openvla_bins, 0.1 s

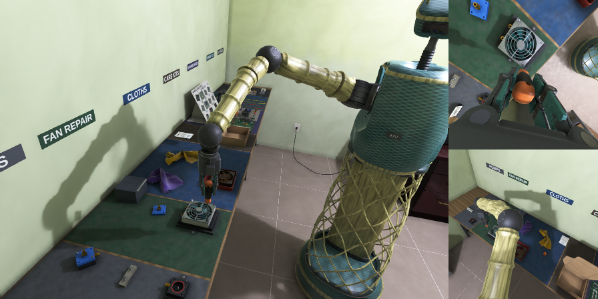R -63 152 1011, -5 87 48, 99 -3 17, 31. Base. Camera 858, 6 -87 -48

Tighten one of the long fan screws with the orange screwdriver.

128 128 128 125 165 148 0 128 128 128
